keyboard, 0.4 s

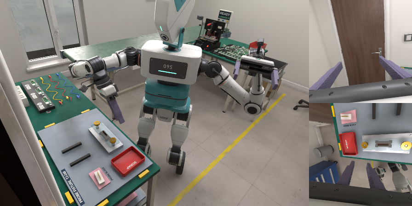R -121 557 647, 38 91 -19, -46 36 81, 42. L 403 311 623, -41 7 -91, -91 -2 41, 128. Base. Camera 716, 4 58 82, 100 -7 0

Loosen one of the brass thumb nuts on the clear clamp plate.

R> a15 f26 s26 i15 e32 j8
